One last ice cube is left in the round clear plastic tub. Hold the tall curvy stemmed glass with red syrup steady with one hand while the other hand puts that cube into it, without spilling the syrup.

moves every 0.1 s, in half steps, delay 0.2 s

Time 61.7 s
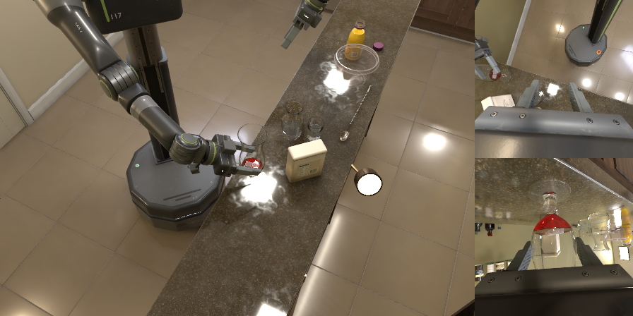C554 R506735423587547516482500598073e408697467 L528693501451586487522527594052e551658580

R469484501 L450552538508506523500
R447472495 L442558550507506527500
R426462492 L435560557507504532500
R413458491500502500500 L431556560508502534500
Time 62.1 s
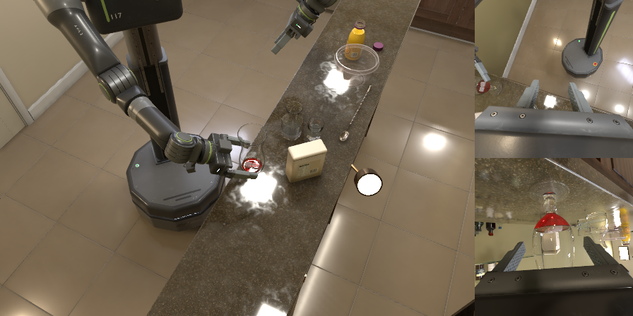C554 R501732422587547516482500598105e406701469 L520703507438578493522526594052e550662584

R404462491501504498500 L432552562508498534500
R400472489501508498500 L435548564506496533500
R397480491500510500500 L437546565504492533500
R396484493500510500500 L440544565503488532500
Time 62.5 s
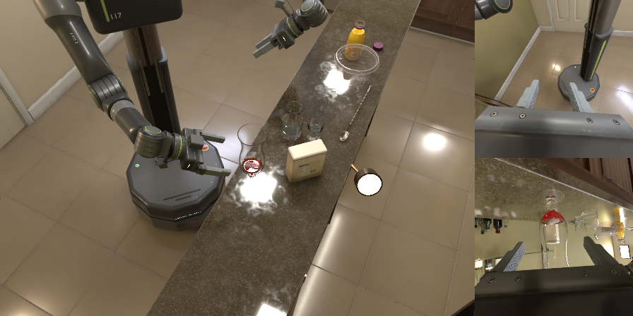C554 R482724419587547513485500599105e395713471 L505716520420560496515526596052e546670593

R397484491501512498500 L445544568503484532500
R403486493501512498500 L451548569501480526500
R413488494500510500500 L459554567500476521500
R436492495498506499500 L471564566501474514500
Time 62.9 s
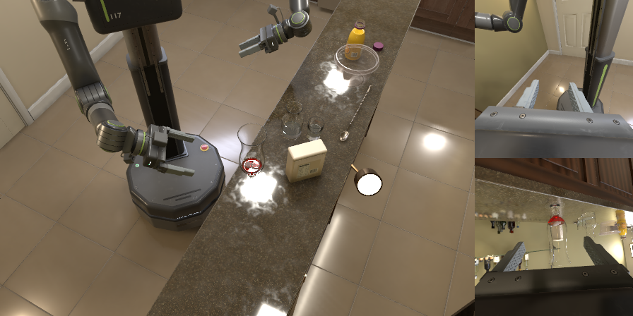C554 R460721417588547505495500600105e381722474 L493727534408538488498526597052e538678607

R463496497498504499500 L482570563500474507497
R482498499 L492576562500478500497
R496498500 L502582561500484493497
L506586559502488489500
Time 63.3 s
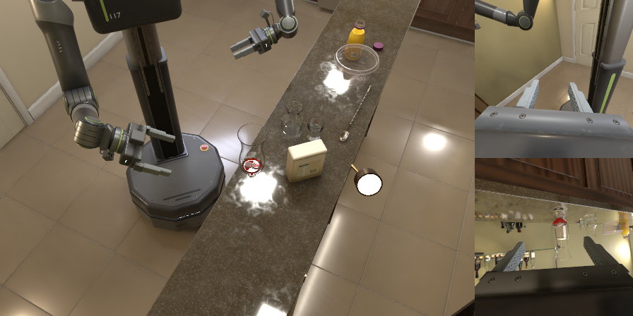C554 R448720416588547500500500600105e370726475 L487742549410529469476525594052e524684623

L507588557503492486500
L508588555503496486500
L508590555506498485500
L506592554508502486500
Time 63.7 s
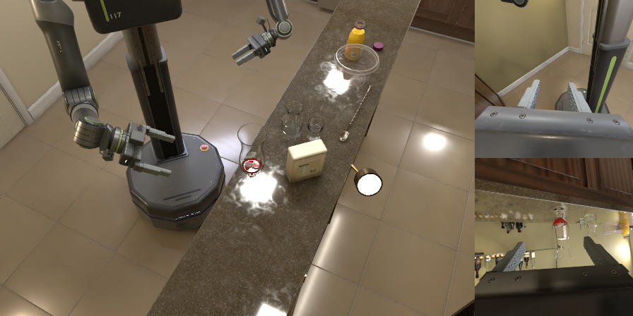C554 R448720416588547500499500600105e369726475 L489764563416538462470526592049e508693631

L502594552508506486500
L499594550510508490500
L495594548511512493500
L490596545515516495500
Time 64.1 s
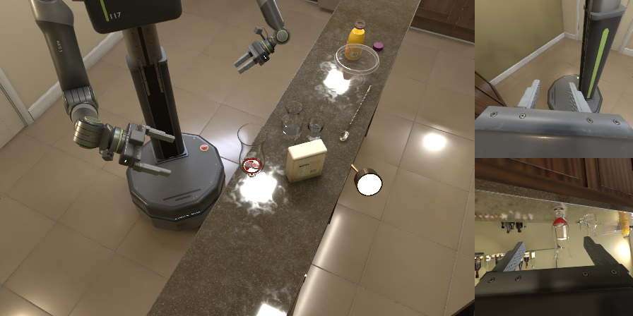C554 R448720416588547500499500600105e369726474 L490783573418546466474524594049e502701629

L484596539517520498500
L476588530517524503500
L470576520518526508500
L468558512516524512500
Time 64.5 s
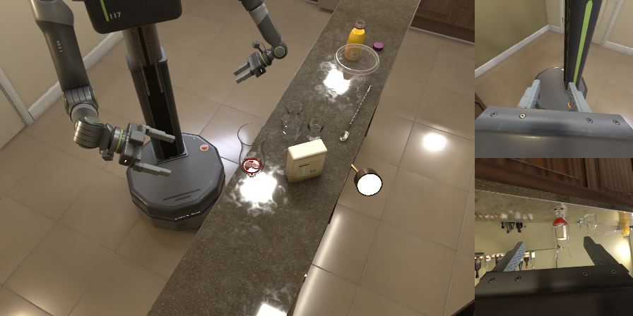C554 R448720416588547500499500600105e369726474 L487804583415550481486514598049e497716619

L471538502514522512500
L479520500511518509500
L488508497507512504500
L494504499503506502500
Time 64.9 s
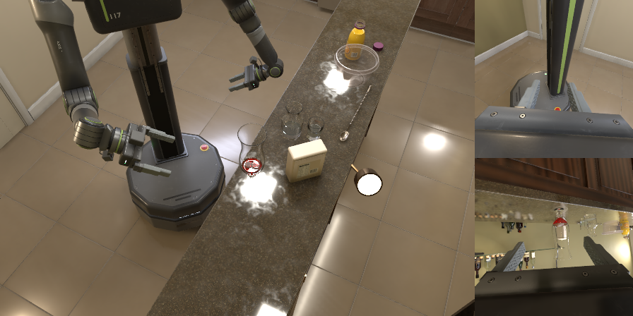C554 R448720416588547500499500600105e370726474 L481815585409542501502503600049e495729601

hold
hold
hold
hold
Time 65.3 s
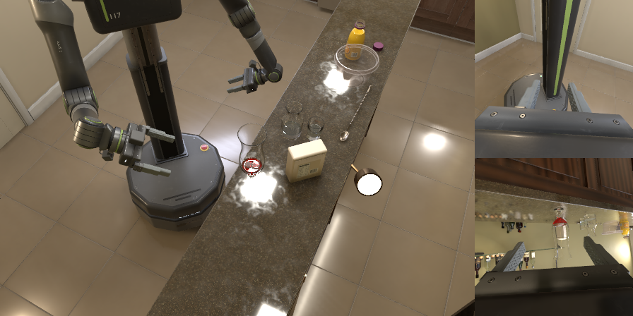C554 R448720416588547500499500600105e370726475 L480816584409541506506500600049e495731596

hold
L500500500
L501500498
hold
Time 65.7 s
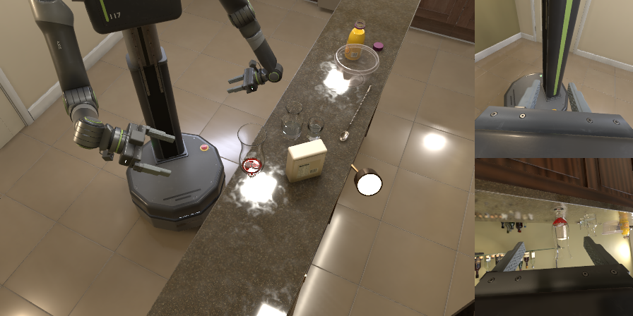C554 R448720416588547500499500600105e370726475 L480816584409541506506500600049e495731597

hold
hold
R496500502 L499500502
R496504502 L499506502e501506498
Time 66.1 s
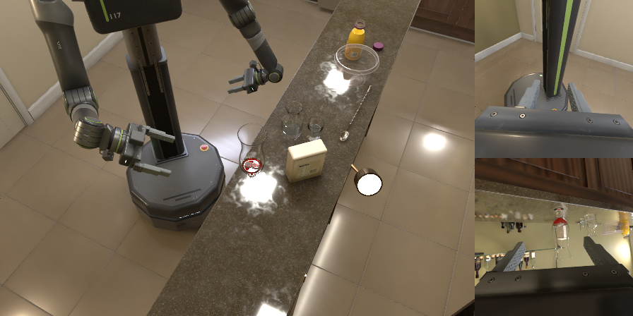C554 R448720416588547500499500600105e370726475 L480816584409541506506500600049e495731596

R497510501e499512497 L497512501e500514500
R497518501e499518497 L497518501e500520500
R497524501e501524498 L497524501e500524500
R496530502e501530498 L497530501e500532500
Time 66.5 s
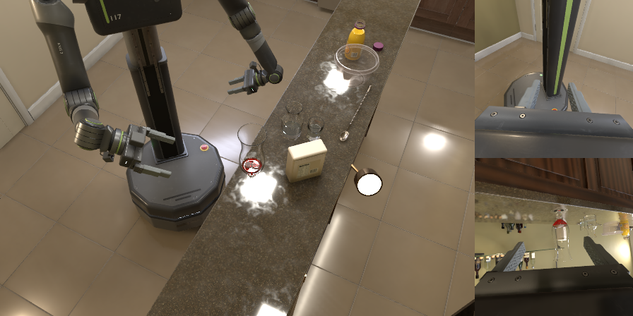C554 R448722416588547500499500600105e369728475 L480819584409541506506500600049e495734596

R496534502e501536498 L497534501e500536500
R497540501e501538498 L499540502e501540494
R497546501e500540500 L499546502e503544486
R499548502e501542503 L498550499e504546481
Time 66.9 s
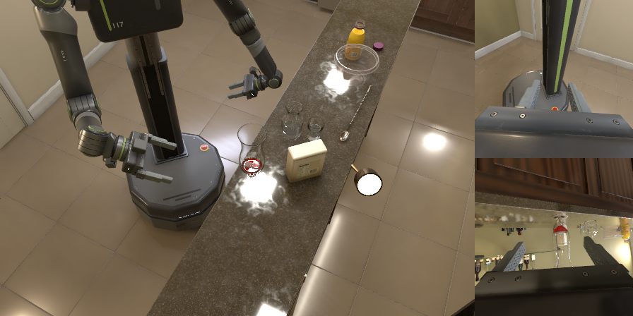C554 R448729416588547500499500600105e369734475 L480826584409541506506500600049e495740596

R499544502e502542501 L498546499e503544488
R496538502e501540498 L499540502e500540500
R496538502e499540497 L499540502e500540500
R496540502e501540498 L499540502e501542498
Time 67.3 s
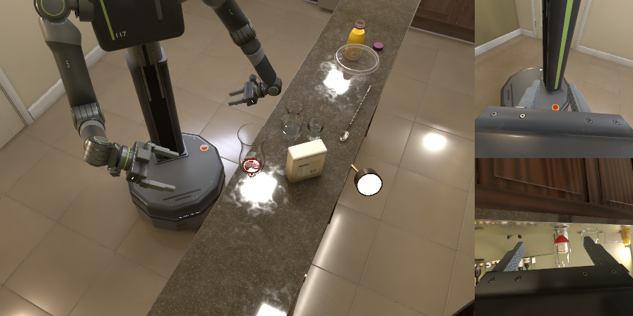C554 R448741416588547500499500600105e369746475 L480838584409541506506500600049e495752593

R497540501e501540498 L497540501e501542498
R497538501e502538497 L497536501e500540504
R497538501e501538498 L497538501e499540502
R497536501e501538498 L499538502e502540501
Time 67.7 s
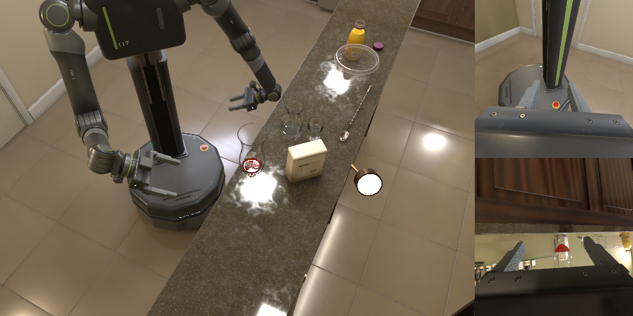C554 R448750416588547500499500600105e369755475 L480847584409541506506500600049e495761593

R497538501e501540498 L500540500e501540498
R496542502e501540498 L499542502e502542497
R498540503e501540498 L499540502e501542498
R499538502e501538498 L498538499e499540502
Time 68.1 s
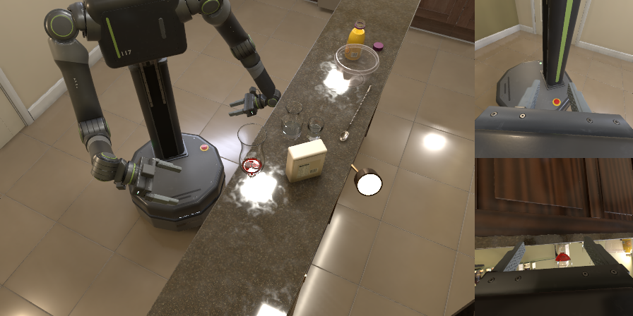C554 R448758416588547500499500600105e369762475 L480855584409541506506500600049e495768593

R497540501e501538498 L498540499e501540498
R497540501e501540498 L499540502e502542497
R497538501e501538498 L499538502e500540500
R497536501e501538498 L499538502e499540502
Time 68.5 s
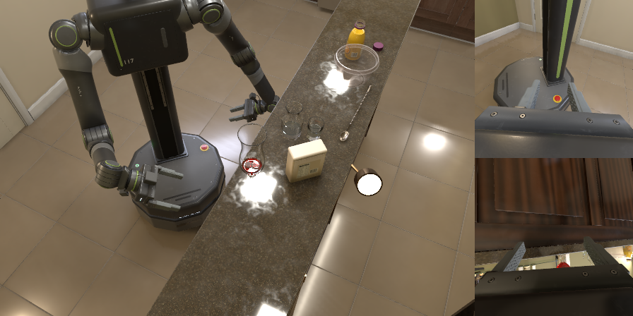C554 R448768416588547500499500600105e369771475 L480864584409541506506500600049e495777593

R496538502e501540498 L497540501e501542498
R498540503e501540498 L497540501e501542498
R499538502e501538498 L500538500e500540500
R497540501e501538498 L500540500e501540498
